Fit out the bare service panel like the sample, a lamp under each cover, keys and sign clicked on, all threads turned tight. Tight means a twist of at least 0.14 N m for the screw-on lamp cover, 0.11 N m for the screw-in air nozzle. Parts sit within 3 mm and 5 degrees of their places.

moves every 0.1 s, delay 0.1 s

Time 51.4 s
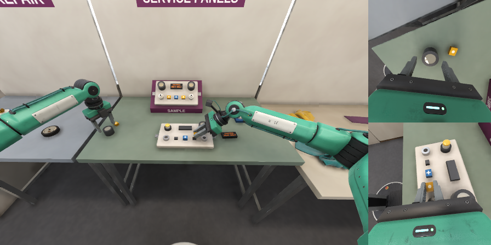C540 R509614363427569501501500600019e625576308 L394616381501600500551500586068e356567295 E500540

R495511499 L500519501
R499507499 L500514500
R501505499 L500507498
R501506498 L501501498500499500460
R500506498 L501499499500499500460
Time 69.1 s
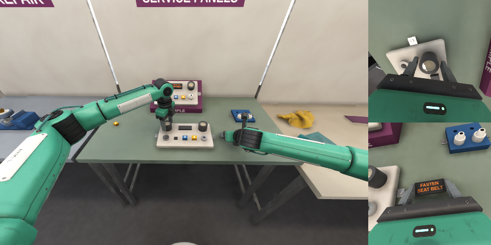C540 R556626377495565576600500506077e639578290 L474617384501600500531500595060e400570327 E500540

L499499499499444501500
L499499498499445501500
L500499499500444500500e503503501
L500499499500444501500
L499499499500444501500
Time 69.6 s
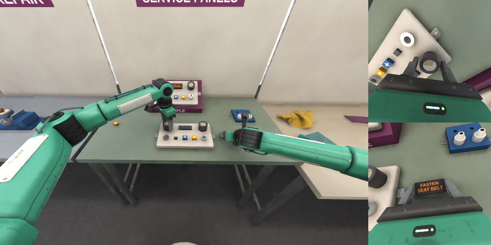C540 R556626377495565576600500506077e639578290 L474617384501600500426501568060e401572327 E500540

L499499499499444500500
L499499499499444500500e502504500
L499499499500444500500
L500499499500444501500
L500499499499444500500
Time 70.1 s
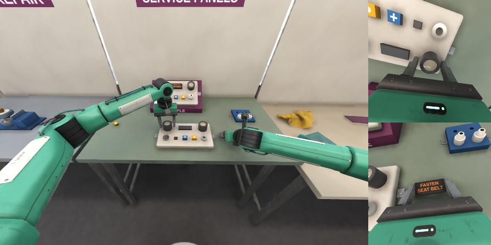C540 R556626377495565576600500506077e639578290 L474617384501600500402501481060e401574327 E500540

L500499499499444500500e503505500
L499499499500445500500
L499499499500444501500
L499500498499443501500e503505500
L500499499499448500500
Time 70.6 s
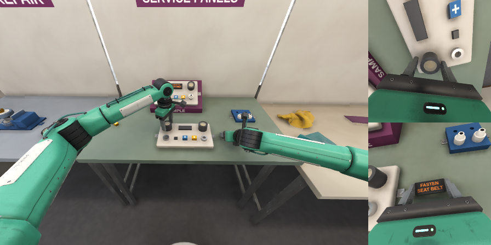C540 R556626377495565576600500506077e639578290 L474617384501600499466500406060e402577327 E500540

L499499499500468500500
L499499499500488500500
L499499499
L500499499500500500482
hold
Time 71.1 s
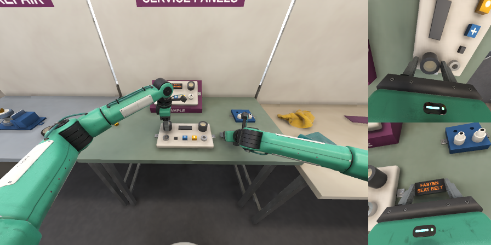C540 R556626377495565576600500506077e639578290 L474617384502600499505499400059e402578326 E500540

hold
L499499500
hold
L499499500501500500492
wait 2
L499499500501522500500
L499499500501543499500
L499499500501552499500e499493501
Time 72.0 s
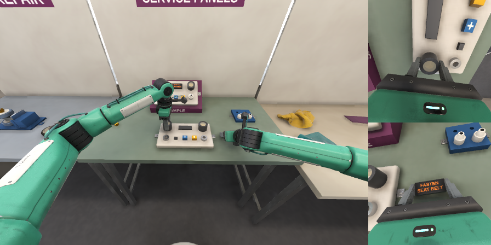C540 R556626377495565576600500506077e639578290 L474617384501600499484499401048e403578327 E500540

L499500500502554499500
L499500501502554499500
L499500501501553498500
L499500501501554498500e498494500
L500500501502553498500
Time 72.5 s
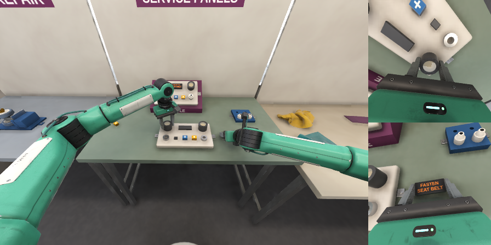C540 R556626377495565576600500506077e639578291 L474617384500600498410499457048e402575327 E500540

L500500501502554498500
L500500502501553497500
L501500501501554497500e498496500
L501500501501554497500
L501500501501553497500
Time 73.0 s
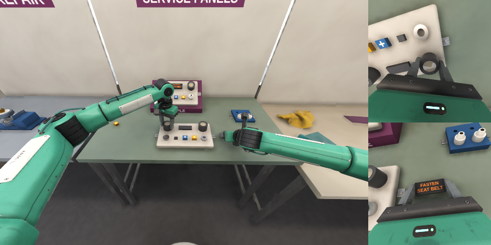C540 R556626377495565576600500506077e639578291 L474617384499600499414500551048e401572328 E500540

L501500501500554497500
L502500501500553497500e501497501
L502500500500554497500
L502500500499553497500
L502500500499553498500
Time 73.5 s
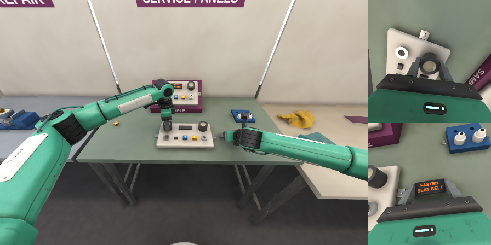C540 R556626377495565576600500506077e639578291 L474617384500600500494500600048e401570327 E500540

L502500499499553498500e500496500
L502500499499554498500
L502500499499554499500
L502500499500554499500
L501500499500554499500
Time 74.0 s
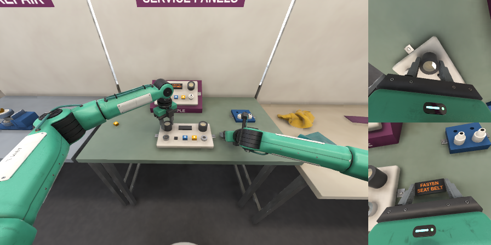C540 R556626377495565576600500506077e639578291 L474617385501600500585499553048e400569327 E500540

L501500498500551499500e503497502
L501500498500543499500
L501500498499533499500
L501500498499528499500
L500500498500526499500
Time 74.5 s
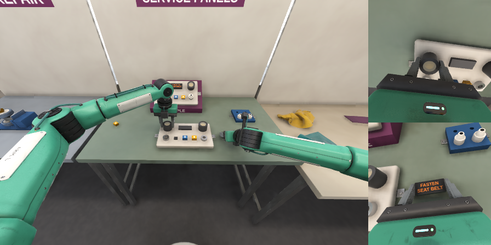C540 R556626377495565576600500506077e639578290 L474617384501600499599499487048e400568327 E500540

L500499499500519499500
L500499499500509499500
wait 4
L501499499
hold
hold
L499499499500500500500
hold
hold
hold
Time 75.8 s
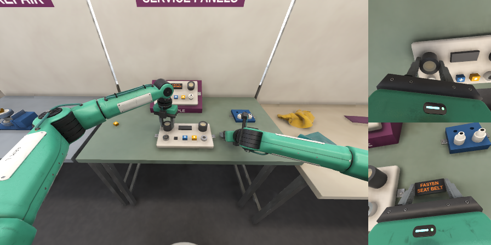C540 R556626377495565576600500506077e639578290 L474617384501600499596499472048e400568327 E500540

L500499499500500500512
hold
hold
hold
R499494499 L499495499500501500500
R499483499 L500484499500502499500
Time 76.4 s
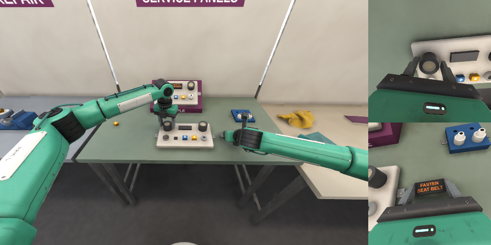C540 R556626377495565576600500506077e639578290 L474617384501600499596499472060e400568327 E500540

R498471499 L496477499501499499478
R495462499500501500500 L485478500501493500500
R489455500e495482512 L474483503500487500500
R480453501500501500500e488481520 L465490506500484500500
R470455502500501500500e479485528 L458496507500482500500
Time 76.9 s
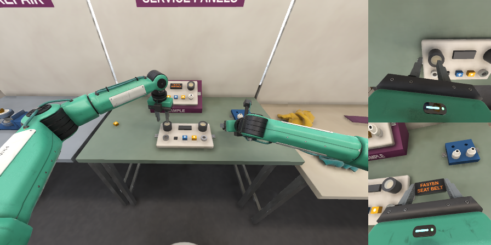C540 R553608377496565576600500505077e639572293 L467608386501600500599499484038e396564326 E500540

R461463503500502500500e471488535 L457499506500481500500
R454471504e463491539 L457500506500481500500
R450481505e457495539 L459501506500481500500
R447490504501501500500e453496538 L459501507500481501500
R446499504501502500500 L459502507500481501500
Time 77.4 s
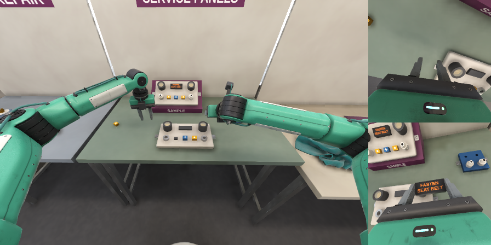C540 R531593379498565576600500503077e623566310 L445608389502600500598498519038e384564320 E500540

R447508504 L458503507500481500500e485499491
R450518504500501500500 L459504506500481500500
R455526503500501500500 L459505506500481501500
R463533503 L460507506500481501500
R473535503501501501500 L461507506500482500500
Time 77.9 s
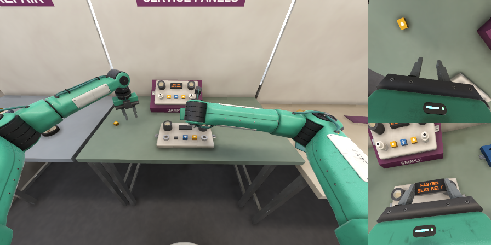C540 R504601382500565576600499500077e598569325 L423610393501600500585499552038e375564314 E500540

R483531501 L461508506500482500500
R491522499e490511501 L461510506500481501500
R498510499500500500500 L464513506500482501500
L469513505500484501500
R501500499 L477513503501487501500
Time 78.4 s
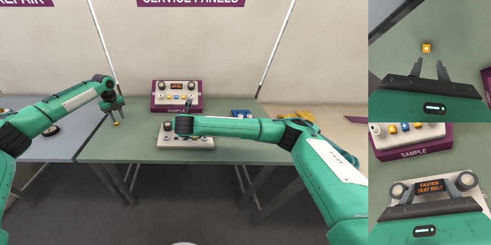C540 R498614383501564577600500499077e589577327 L400618397501600500561500579038e370567309 E500540

L487510501501491500500
L495504500500496500500
hold
hold
hold
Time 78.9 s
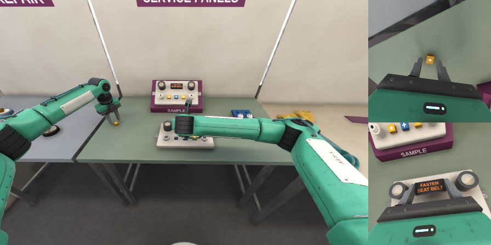C540 R497614383501564576600500499077e589577327 L397621398501600500554500584038e369569308 E500540

hold
hold
R502499499 L502498499
R503499499
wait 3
R501503503 L501505499
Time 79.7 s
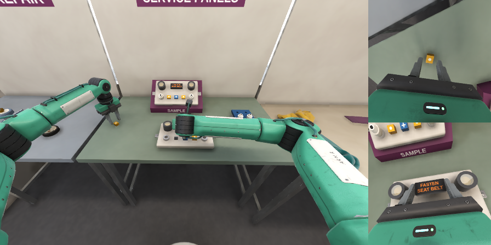C540 R498614383501564576600500500077e590577327 L397621398500600500555500584038e369569309 E500540

R502507506 L501512499
R502508505 L500514500
R502506502 L500510499
R501505500500501500500 L501504499
R501505499 L501500499500500500462
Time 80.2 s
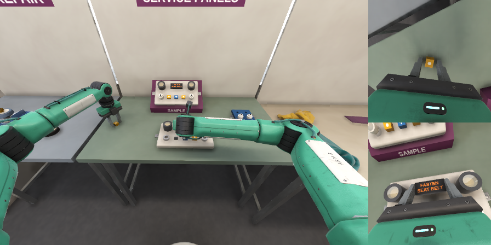C540 R498617385501565576600500499077e590579327 L397626398500600500555500584038e370571308 E500540

R500506499500500500500
R501506499
R501505499
R501505499
R501508499
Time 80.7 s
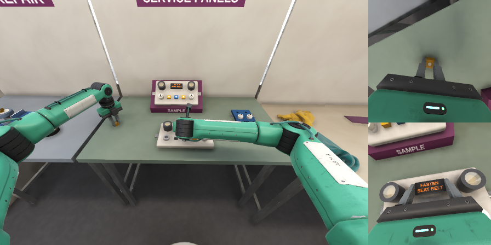C540 R498620385501564576600500499077e589580327 L397627398501600500555500584019e370571309 E500540

R501510499
R501512499
R501515499
hold
hold
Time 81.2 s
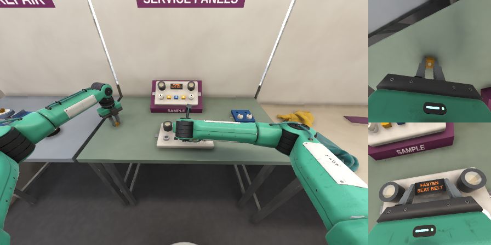C540 R498621386501563577600500499077e589581327 L397627399501600500555500584019e370571310 E500540

R501510499
R501505499
R501501499
R501498499
R501499499
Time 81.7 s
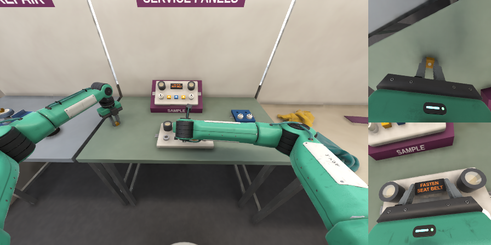C540 R498620385501563577600499499077e589581327 L397627399501600500555500584019e370571309 E500540

R501500499
R501501499
hold
hold
R501501499498500500514
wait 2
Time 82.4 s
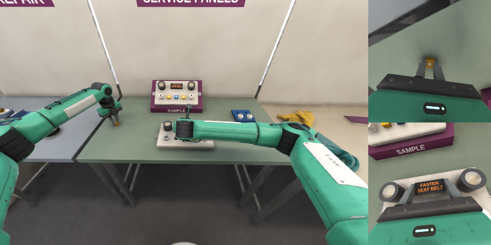C540 R498621385501564577600499499084e589581327 L397627399501600500555500584019e370571309 E500540

hold
R500494499 L501493499
R500482499498498500500e501487503 L501481499e502490501
R507470501495495500460 L507470496501497500500
R519464504491492499460 L519465491500494500500
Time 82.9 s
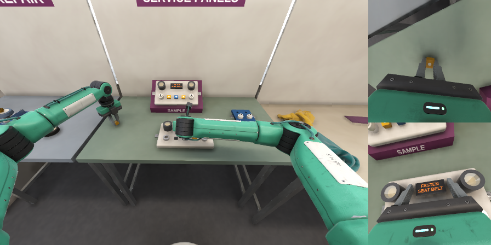C540 R498618385500566576600499500091e590579327 L397623398501600500555500584019e370569308 E500540

R531467508488489499463 L532468486500493501500
R540473511487487499500 L543475483500492501500
R547481513487487498500 L549482481500491500500
R550487514486487497500 L552487480499491499500e510497508
R551491515486487497500 L552490479499491500500e513496511
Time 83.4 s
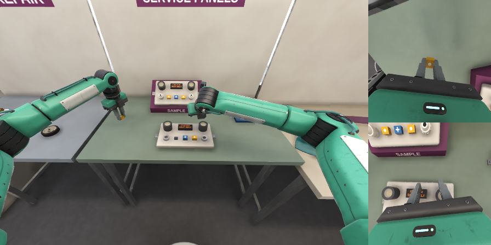C540 R514603390489580559598499520045e606567322 L414609392500600501543499590019e370565310 E500540

R551495514487487496500 L551493479500491500500e514500511
R552498514487487495500 L553496478500491500500e517501513
R552500514487486495500 L552496479500491499500
R552504513487486494500 L552499479500491499500
R552505514488487493500 L551501479499490500500
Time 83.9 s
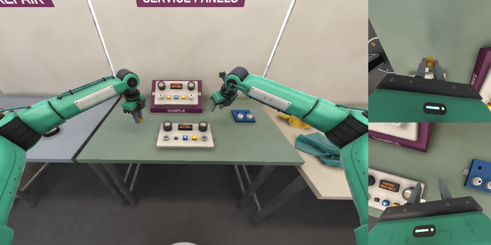C540 R542601398484593534590500543045e617562315 L442606381500600501527499596019e377564315 E500540

R552508514489487492500 L551503479499490500500
R552512514489487492500 L552505479500491500500
R549516513489487492500 L550508479500492500500e529504515
R546520512490487491500 L547511480500492500500
R538522509492489491500 L539513484500492499500
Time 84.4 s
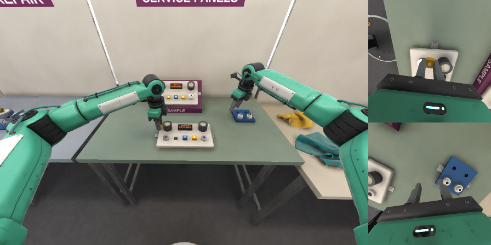C540 R569606407490599510577501564045e614561317 L469608370500600500510500599019e390566323 E500540

R527521506494491493500 L529514488500494499500
R514514502497495495500 L516510492500496499500
R505506500499498497500 L507504495
hold
hold
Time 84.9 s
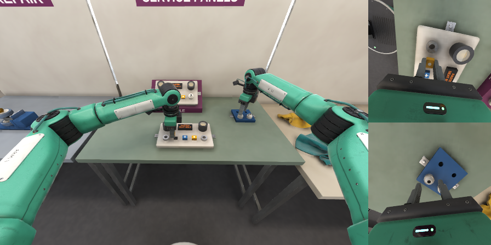C540 R582615410500600499568500574045e609562320 L483614365500600500500500600019e399570326 E500540

hold
hold
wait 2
R498498499 L497500499
hold
hold
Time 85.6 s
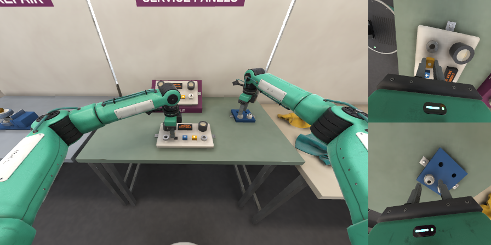C540 R582615410500600500568500574045e608562320 L483614365501600500501500600019e398570326 E500540

R499499498
hold
R499500499 L500499499
R499508499 L505502499
R499517498 L510505499
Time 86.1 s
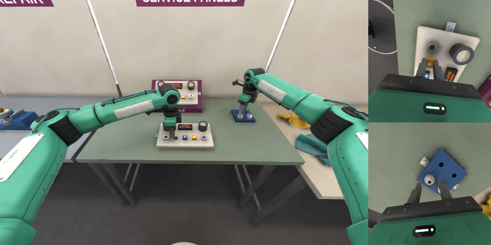C540 R581616410500600500568500574045e608563320 L483614365501600500501500600019e399570326 E500540

R500519498 L510507499500500499500
R500516498 L506507500
R499508498 L501506499
R499502498500500500460 L499505499
R499499499500500500460 L499505499
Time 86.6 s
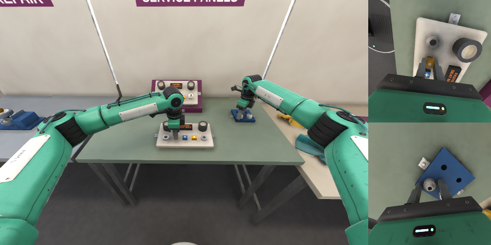C540 R581624410500600500568500574045e608566320 L486618365501600500501500600019e401572327 E500540

R499499499500500500461 L500506499
L500506499
L499505499
L499506499
L499508499
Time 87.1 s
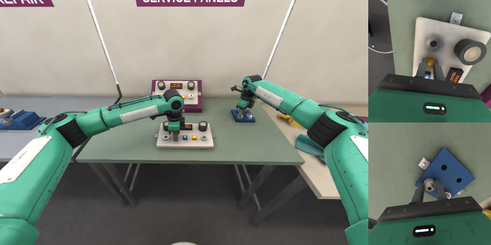C540 R581624410500600500568500574030e608566320 L486620365501600500501500600019e401573327 E500540

L499509499
hold
L499506499
L499503499
L499500499
L499497499500501500500
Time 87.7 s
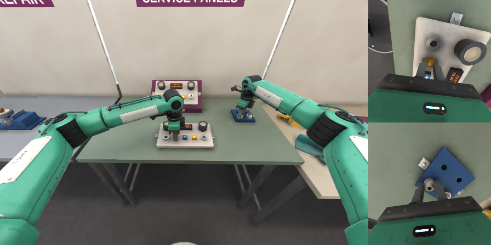C540 R581624410500600500568500574030e608566321 L486620366502600500500500600019e401574327 E500540

L499498499
L499499499
L500501499
L500501499
hold
hold
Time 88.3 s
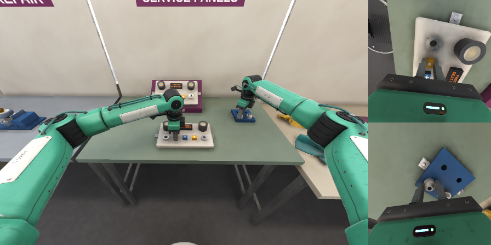C540 R581624410500600500568500574030e608566320 L486620365501600500501500600019e401573327 E500540

L499503499
L499505499
L499507499
L499509499
L499512499
L499514499
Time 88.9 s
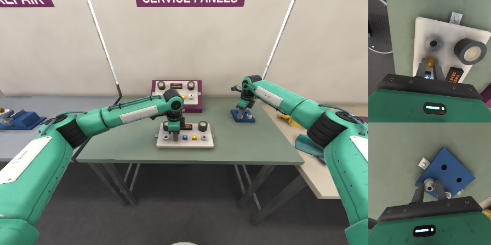C540 R581624410500600500568500574030e608566321 L486620366502600500501500600019e401574327 E500540

L499515499
L499514499
L499510499e501502500
L499505499
L499501499
L499498499
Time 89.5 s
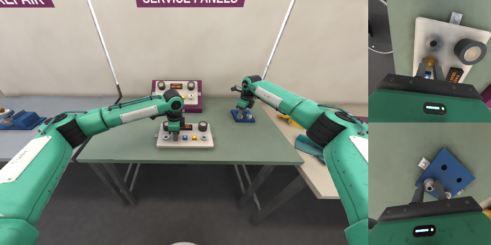C540 R581624410500600500568500574030e608566321 L486621366502600500501500600019e401573327 E500540

L499499499
L499501499
hold
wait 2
L499501499500500500514
hold
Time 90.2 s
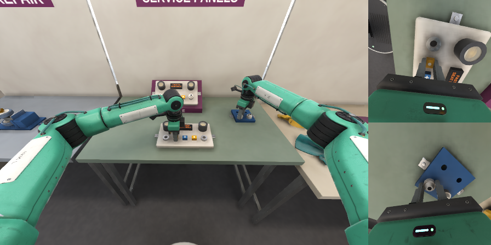C540 R581624410500600500568500574030e608566320 L486621365502600500501500600019e401573327 E500540

hold
hold
L499494499
L499485499500502501500
L498478499500506503500
L495477499500511505500
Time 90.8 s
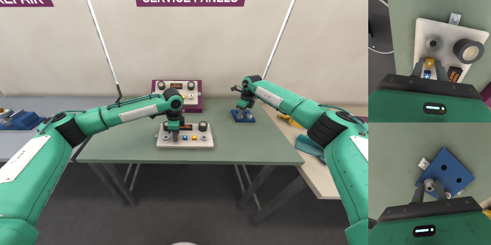C540 R581624410500600500568500574030e608566320 L486618365501600500502500600033e401572327 E500540

R499492498 L491478499501514507517
R499481498500499500500 L487479498502516508500
R494473496501495500500 L484480498502517508500
R484470493501489500500e498494501 L481482499502517508500e493468498
R473473488500485500500e497489503 L479485499503517508500e490467497
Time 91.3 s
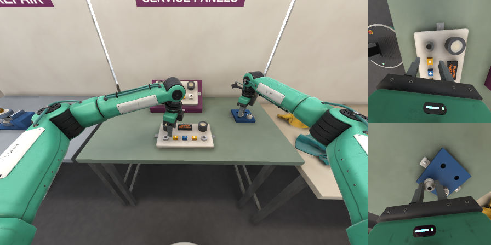C540 R581618409500600500565500576030e609563320 L481607365489599503528500596050e401563328 E500540

R465479484499483500500 L477486499503516507500
R460484482500481500500 L476488499503517507500
R457489481500481500500 L476489499504517507500
R457490481500481500500 L477490499505517507500
R457491481499481500500 L476492499505517507500
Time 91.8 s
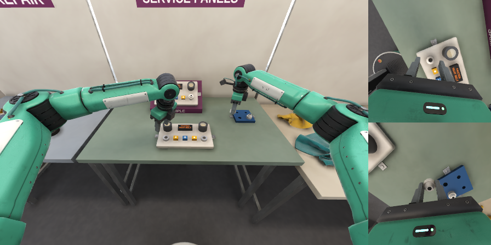C540 R563608402500600500538500592030e609560320 L470601365478596515556500583050e394552325 E500540

R457493481499481500500 L476492500506517506500
R456495481500481500500 L476493500506517505500
R456496481500481500500 L477494499506516505500
R457497481500481500500 L477494499507516505500
R458498481500481500500 L477495500507517504500
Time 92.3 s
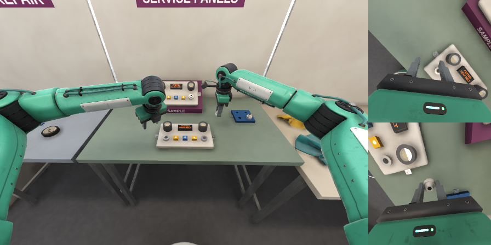C540 R540605392500600500503500600030e603559324 L457597365475591533579500561050e383549318 E500540

R457498481500481500500 L477496500507517504500
R457499481500482500500 L478496499507516504500
R457500481500481500500 L479497499507517503500
R458501481500481500500 L479497499508517502500
R458501480500481501500 L479498499508517502500
